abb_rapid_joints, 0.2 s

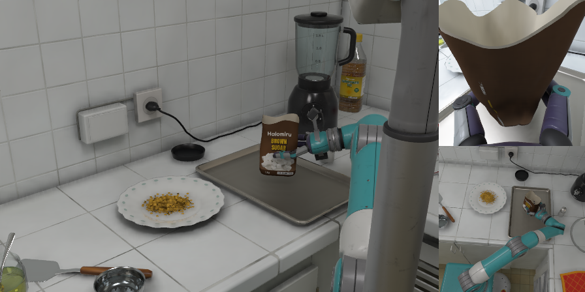R joints 56 56 56 39 109 -56, 519 -293 95, 75 61 -26, 63 -78 -3, 53, tips 0 -34 121, 10 34 123, -10 34 123. Torso joints 481. Camera -284 603 608, 70 -60 -39, -66 -75 -1
MoveAbsJ [56.2,56.2,55.6,39.3,108.8,-55.9], vmax, fine, tool0;
g_MoveTo 53.2;
Set_thumb [0.0,-33.8,121.3];
Set_index [9.7,33.7,123.1];
Set_middle [-9.7,33.9,123.1];
Set_torso [481.4];

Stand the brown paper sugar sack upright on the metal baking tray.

MoveAbsJ [56.9,57.7,56.3,39.8,107.3,-58.6], vmax, fine, tool0;
g_MoveTo 38.4;
Set_thumb [0.0,1.7,108.6];
Set_index [9.7,2.9,114.9];
Set_middle [-9.7,3.1,114.9];
